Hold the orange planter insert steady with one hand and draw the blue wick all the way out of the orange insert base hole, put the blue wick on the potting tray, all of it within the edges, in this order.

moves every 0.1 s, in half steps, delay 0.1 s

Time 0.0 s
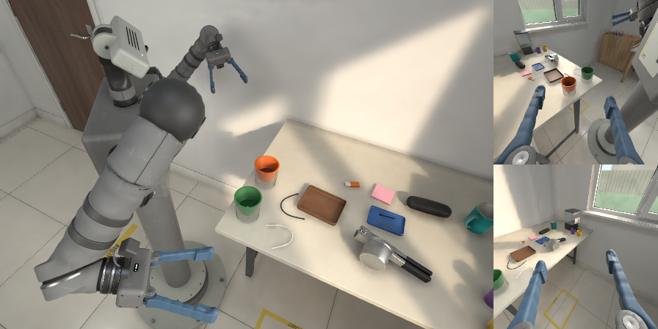C546 R484644307595531507515477404124e469567342 L483658510536541416407517468124e405694565

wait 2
R498502499499500502500
R494506499496500505500
R490510498492498508500
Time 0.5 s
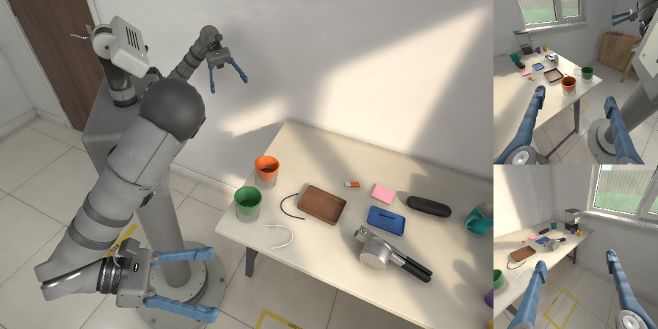C546 R484644307595531507515477404124e470567342 L483658510536541416407517468124e405694565

R486514498491496511500e518510499
R482518496487496514500e525516498
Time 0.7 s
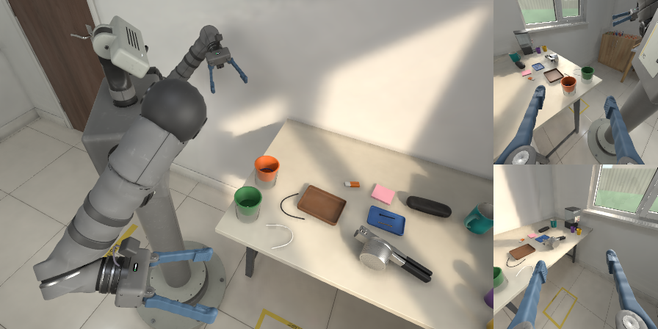C546 R483644307594533507516476404124e470567342 L483658510536541416407517468124e405694565

R476524496486496518500e531520499
R470526498481494522500e535522500
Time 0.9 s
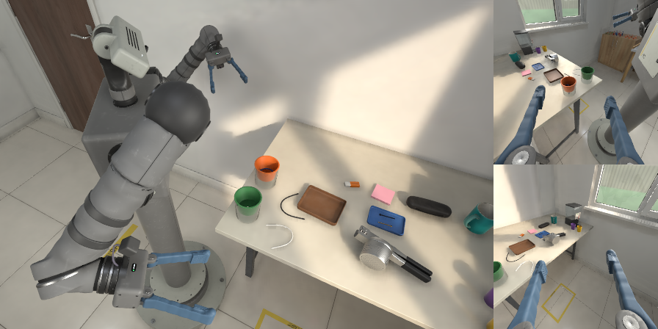C546 R482646307593537507518473405124e472569342 L483658510536541416407517468124e405694565

R464528497480492526500e539526502
R460528497476490529500e543530502
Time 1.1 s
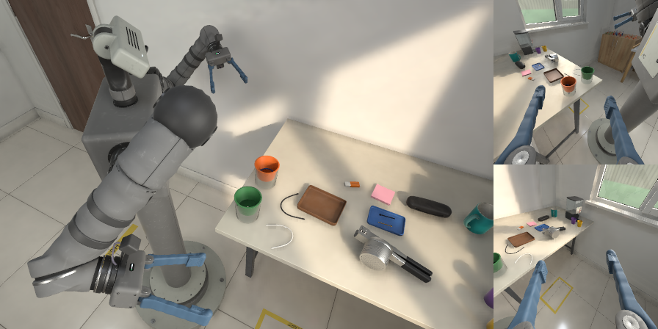C546 R479648307590543506521469407124e475570342 L483658510536541416407517468124e405694565

R453530497475488533500e546536501
R446530498473486536500e550542500
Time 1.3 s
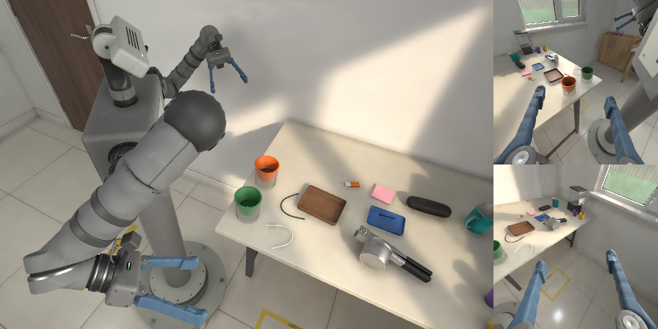C546 R476651306586551505526465410124e478573342 L483658510536541416407517468124e405694565

R440526497471484540500e553548499
R433522499472482543500e555554500
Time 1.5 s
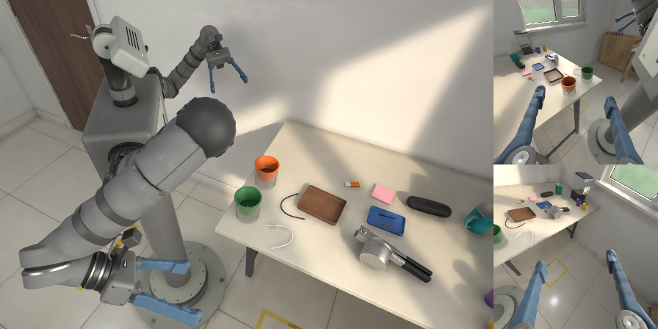C546 R471653306580560504534461414124e483576343 L483658510536541416407517468124e405694565

R428518501473478547500e557560499
R423512505474476550500e557566499
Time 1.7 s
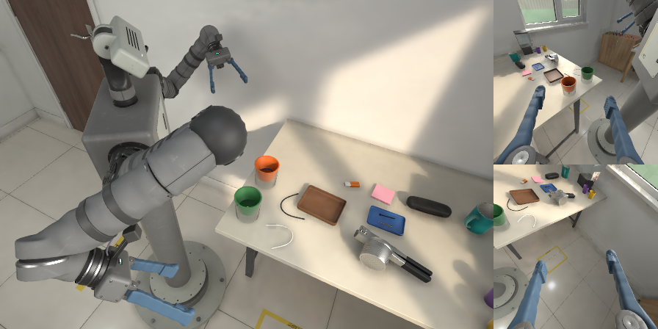C546 R466655306572570502543458420124e487581343 L483658510536541416407517468124e405694565

R420504508474472554500e559572500
R416496511475470557500e559578500
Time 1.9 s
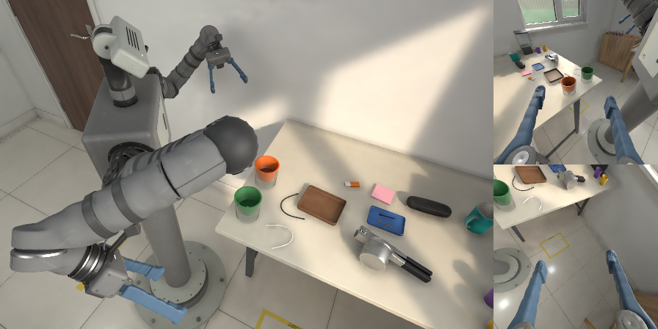C546 R459656306560580500555459427124e492586342 L483658510536541416407517468124e405694565

R415486515478468560500e557586499
R414476521481466564500e554592497
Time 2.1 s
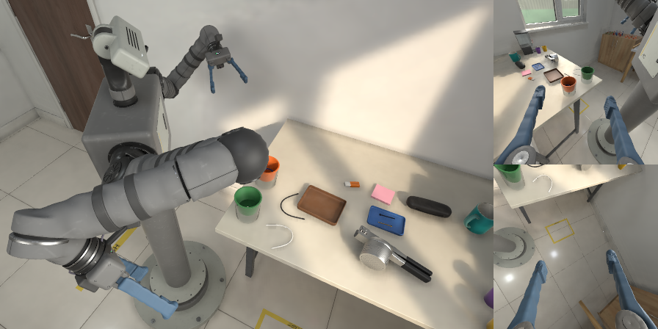C546 R452656307546589498567464436124e498593342 L483658510536541416407517468124e405694565

R415464528485466568500e552600497
R420452532489464569500e547606497
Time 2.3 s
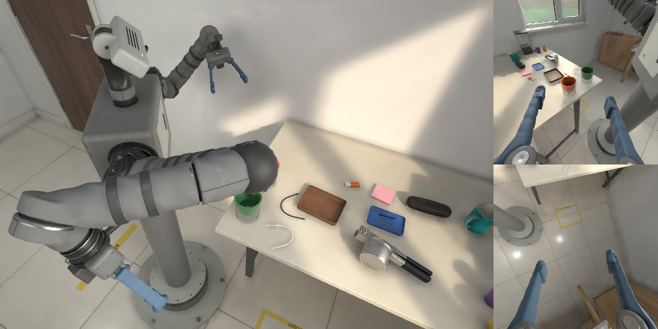C546 R444655309529596496579473445124e502600342 L483658510536541416407517468124e405694565

R428442540494464572500e541612496
R437432549498464574500e536616494
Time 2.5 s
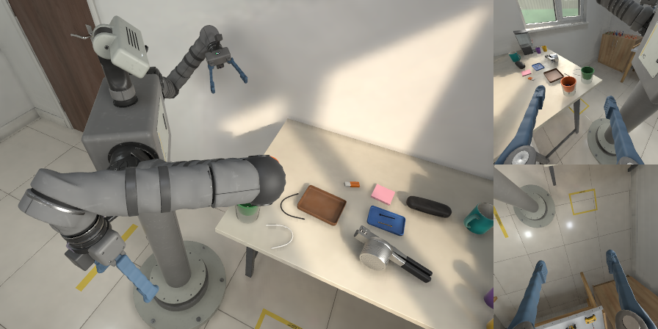C546 R437651312509599493588489455124e507609342 L483658510536541416407517468124e405694565

R448424558504466576500e528624491
R459416567509472578500e519628487
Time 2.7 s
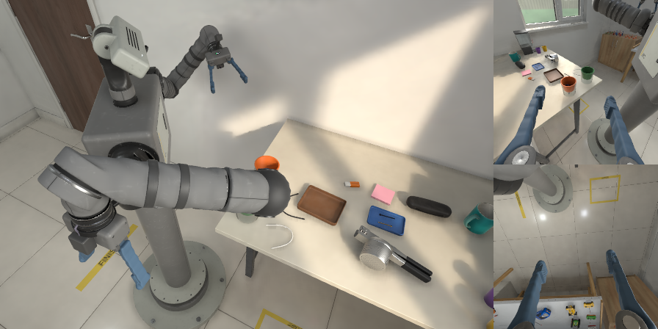C546 R431645315488599491593508465124e510619342 L483658510536541416407517468124e405694565

R470408578515484581500e507632475
R476398594518504582500e491630452
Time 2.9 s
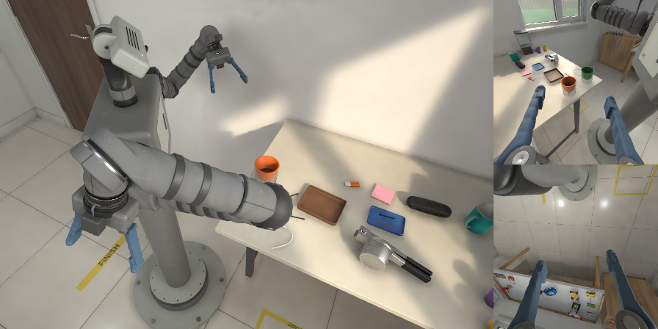C546 R427638321466594490592531474124e512630341 L483658510536541416407517468124e405694565

R484388611516536582500e467622417
R493384619508568576500
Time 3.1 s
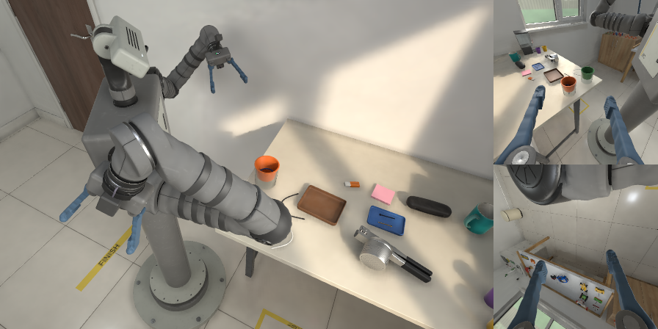C546 R424629329444583493582553477124e512641338 L483658511536541416407517468124e405694565

R506386614497590566500
R522394604487600560500e409534364
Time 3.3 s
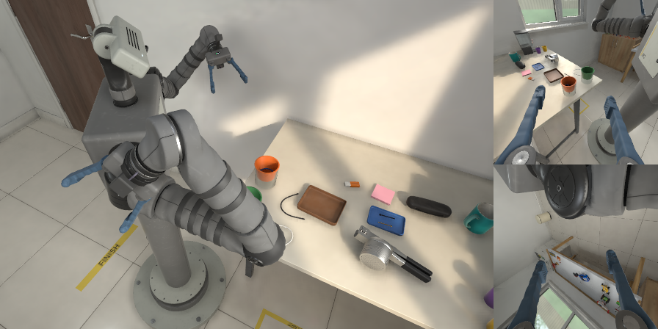C546 R423619339426567506562571467124e508651329 L483658511536541416407517468124e405695565

R539400594484602556500e399514368
R565406586488600552500e389504375
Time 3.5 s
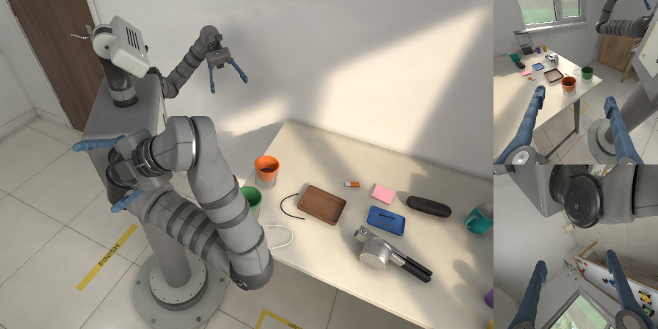C546 R425609348419553526536579450124e501654318 L483658511536541416407517468124e405695565

R600414575499598546500e379498383
R644432559516592529500e370498392
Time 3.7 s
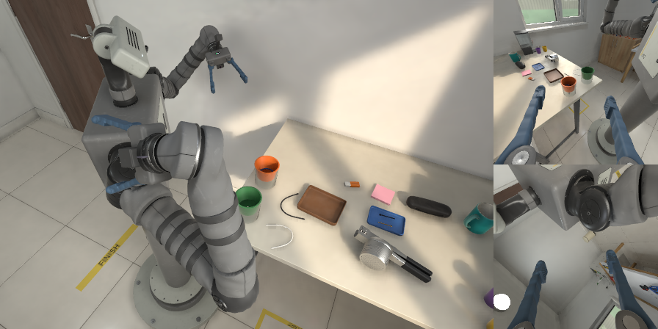C546 R430601356423542548506580440124e492655307 L483658511536541416407517468124e405695565

R674462537526578505500e372500408
R673498515528558482500e386498428
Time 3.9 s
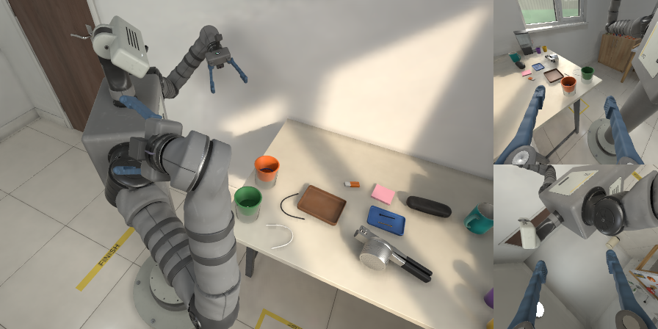C546 R441595362435532569481581444124e481655297 L483658511536541416407517468124e405695565

R645526498522538466500e403496446
R610544489517522457500e417492459
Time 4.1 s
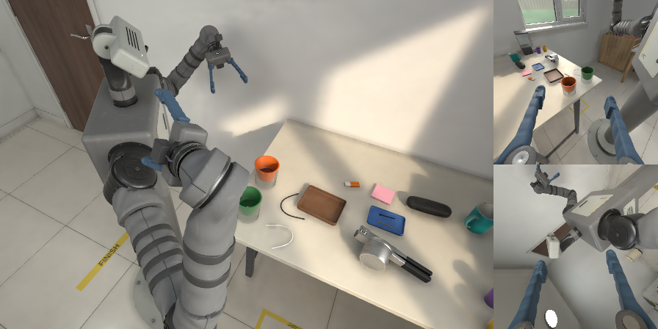C546 R456593364450527582473586456124e471655291 L483658510536541416407517468124e405695565

R577554488511508455500e428488466
R550558491508496458500e434482471
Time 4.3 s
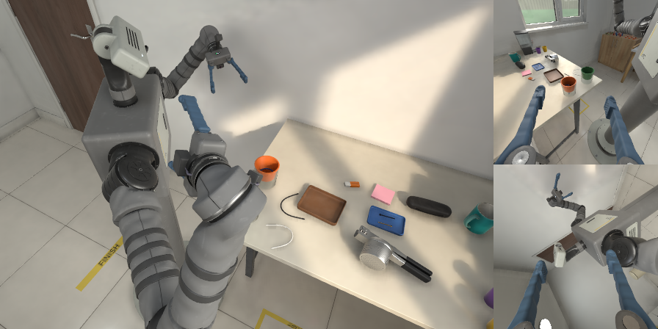C546 R467597364460527587481591463124e464655287 L483658510536541416407517468124e405695565

R525556498504486460500e441474476
R507552503502480466500e446468478
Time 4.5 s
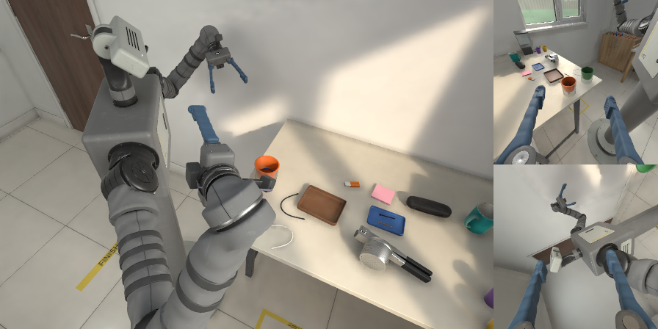C546 R473602363463529588493594466124e458654284 L483658510536541416407517468124e405695565

R497548507503476469500e453464482
R491544509505474474500e460460487
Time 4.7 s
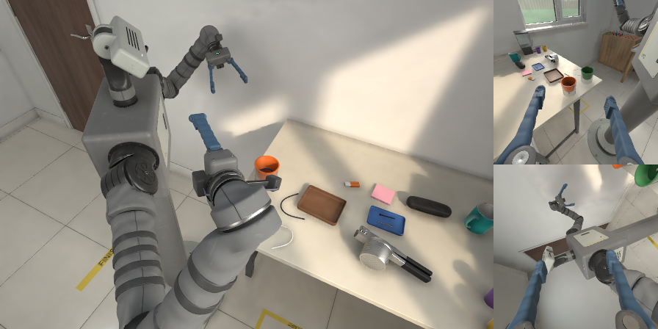C546 R474607363461532586505594467124e454652282 L483658510536541416407517468124e405695565

R489540510507472475500e465458489
R488538512508472477500e473456492
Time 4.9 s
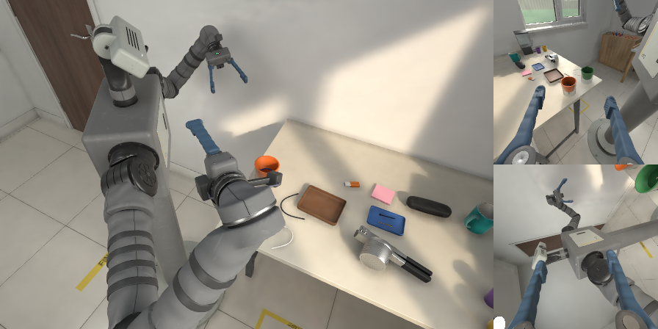C546 R473611363458534584516594469124e450648281 L483658510536541416407517468124e405695565

R487536514509470480500
R487534514510470483500
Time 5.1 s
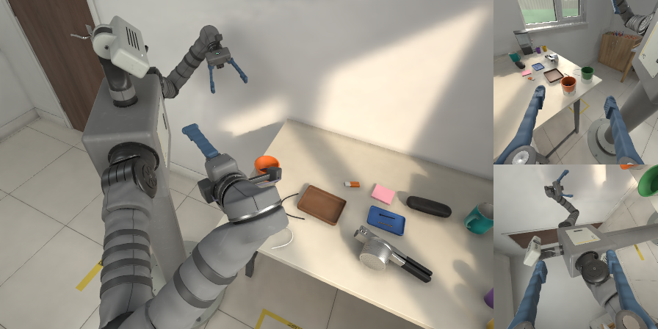C546 R472614365453536581525593473124e447645280 L483658510536541416407517468124e405695565

R487530514512470483500
R487528514513470486500e499458502
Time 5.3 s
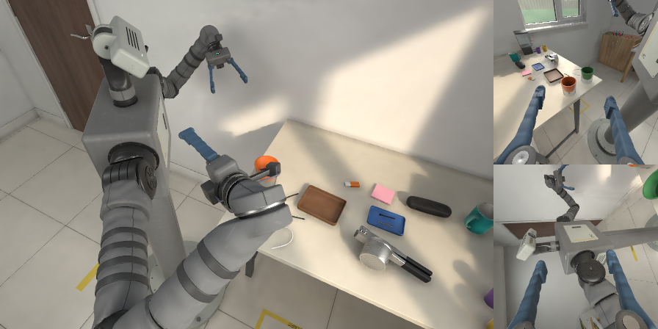C546 R471617366447536577532592479124e446641280 L483658510536541416407517468124e405694565

R489526515515472487500
R489524515516472489500
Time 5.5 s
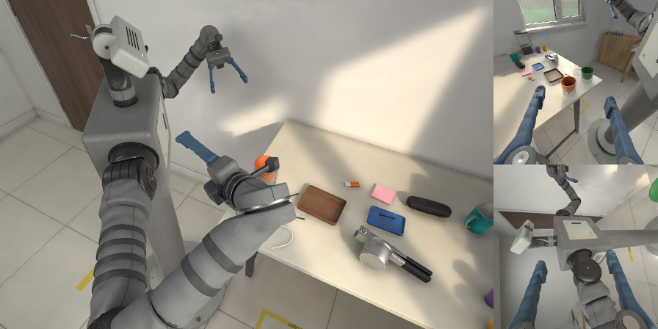C546 R470620367442536574538591486124e446637280 L483658510536541416407517468124e405694565

R487520514515474491500
R488518512516476494500e512468507
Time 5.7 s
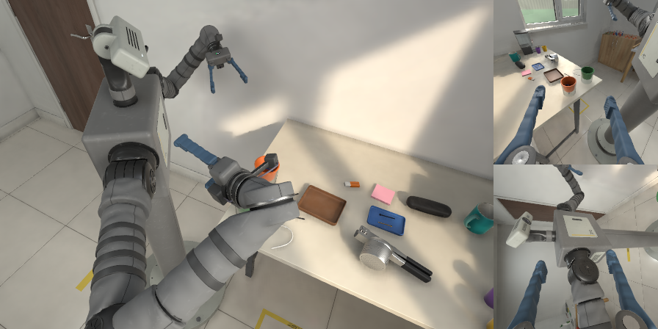C546 R469622368437534570542590493124e446634280 L483658510536541416407517468124e405694565

R490518513516478494500e516474507
R491516511515478496500e518478508
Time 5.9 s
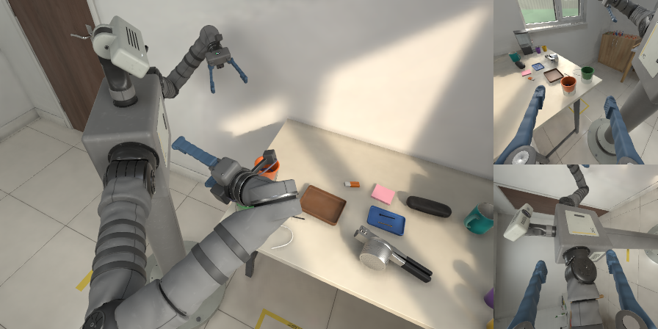C546 R468623370433533566544590501124e447631281 L483658510536541416407517468124e405694565

R491514511515480496500
R491512509514482498500
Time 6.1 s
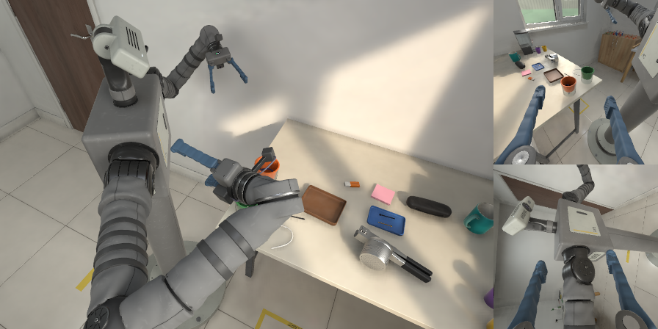C546 R467625371429530563545589508124e449629282 L483658510536541416407517468124e405694565

R491510509514484498500
R494510508513486499500
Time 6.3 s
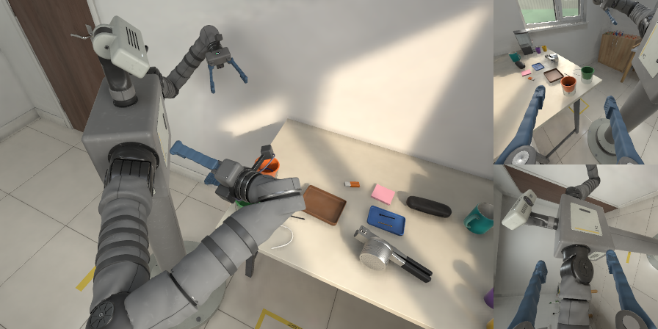C546 R466626371425528560546588515124e450627283 L483658510536541416407517468124e405694565

R494508508512488499500
R495506507511490500500e513496506
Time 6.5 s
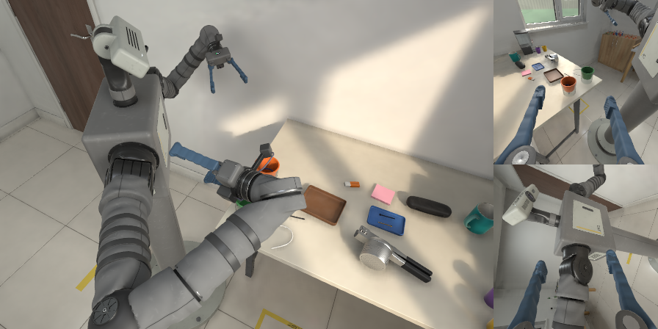C546 R465627372423526558545587521124e452625283 L483658510536541416407517468124e405694565

R496504505509492500500
R497504503506494501500
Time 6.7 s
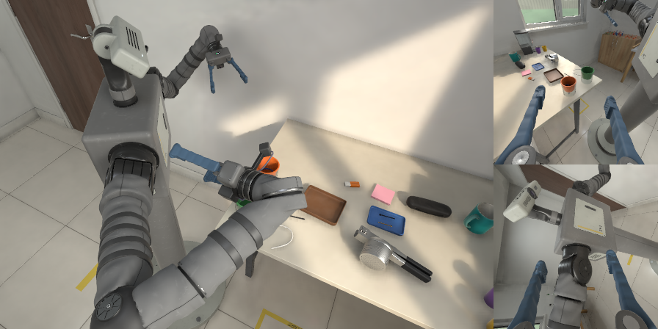C546 R465627373421524556544586525124e453624284 L483658510536541416407517468124e405694565

hold
R499502502503498499500
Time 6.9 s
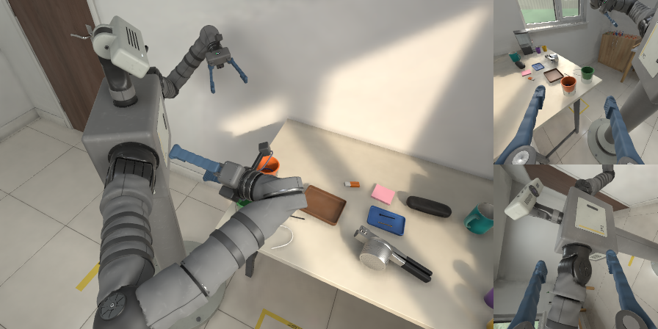C546 R465628373420523555544585528124e454624284 L483658510536541416407517468124e405694565

hold
hold
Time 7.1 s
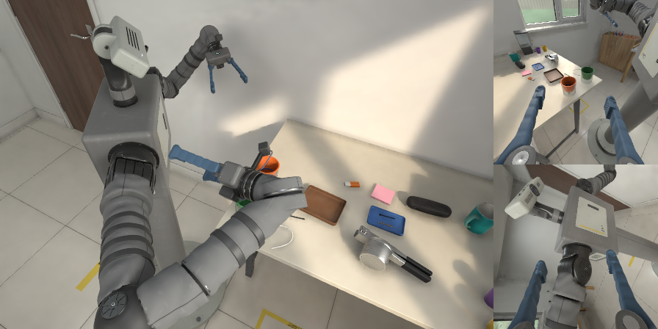C546 R464628373419522554543585529124e454624284 L483658510536541416407517468124e405694565

hold
R500514504501508498500 L507508488505498504493
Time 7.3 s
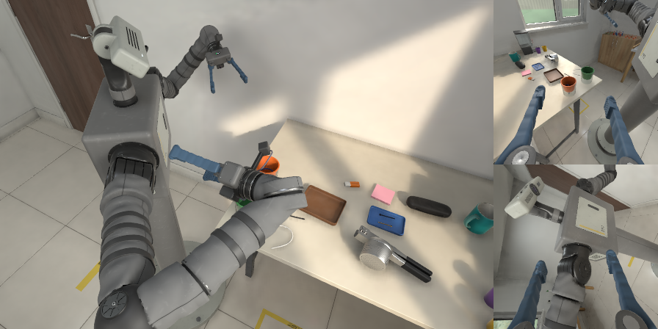C546 R464628373419522554544585530124e454624284 L483658510536541416407517468124e405694565

R502532510501516492500 L516518474511494509479
R504554515502526486500 L528530457518490514500
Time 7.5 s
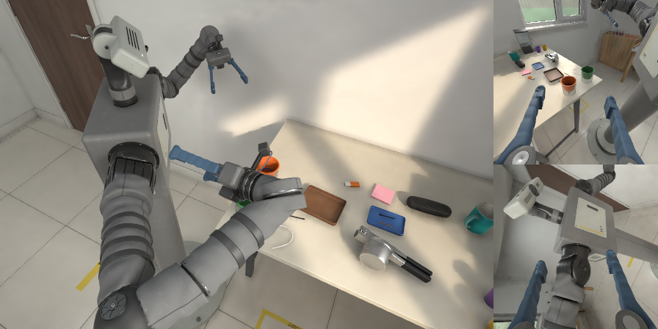C546 R464629374421523556545585529124e454624284 L483659510536542417407516468124e405694565

R506568520504532482500 L536536448522486519466
R510578526507536479500 L548540447526486520500
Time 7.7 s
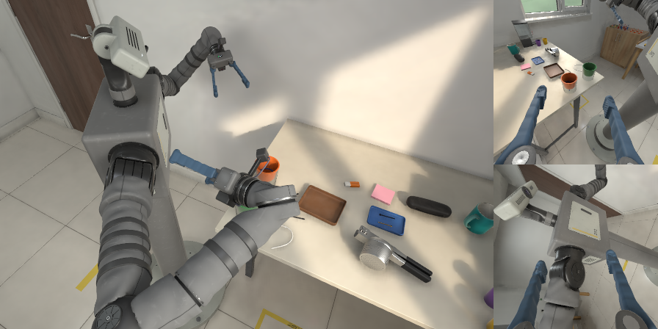C546 R465634375426526563551582526124e451630282 L486661505536549421407513466108e406692567

R514582528510538478500 L559538452526484520482e557428534
R517584531512538477500e444646499 L564538454526484520500e573426528
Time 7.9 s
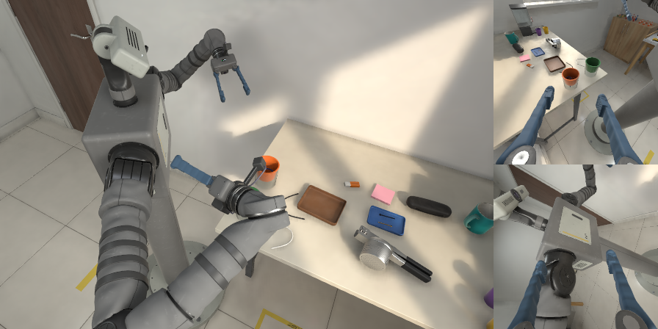C546 R466641378435529570559578522124e447641280 L490665501536558426408510463085e410687570

R521584536515536476500 L562538453526484520487e591436516
R527586543518534475500 L558540447528484521500e609450500
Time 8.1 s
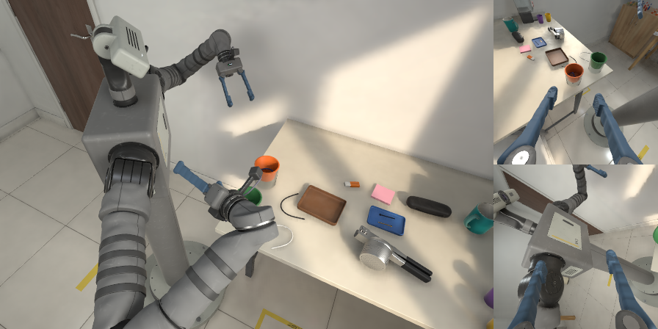C546 R467649380446530578566573518124e442654280 L496668497535565433409507460072e416680572

R533588549518532473500 L553540440528484521486
R542588558518530473500 L543542432528484521500
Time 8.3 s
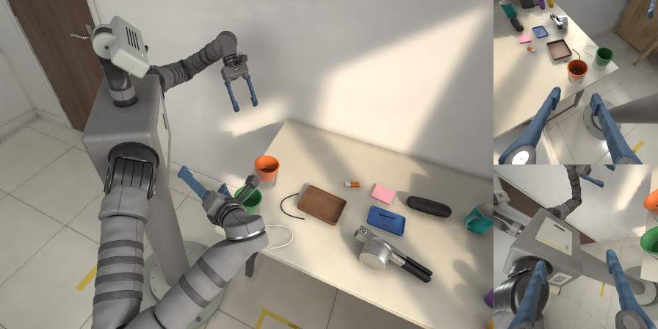C546 R469656384456529585573567515124e437664281 L501672492533573440410504456059e425675573

R552586566519528471500 L533544425526484520487
R560582577517524471500 L521548424526484520500
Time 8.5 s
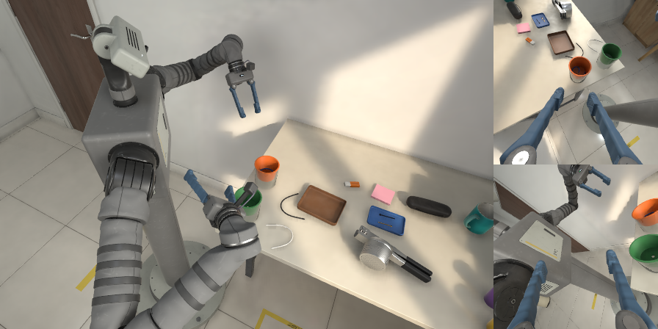C546 R473664390465527590579560512124e433671283 L505676486530580448412502452045e437673571

R567576582513522471500 L511548426526484520487
R569570585508520473500 L514548430528484521500
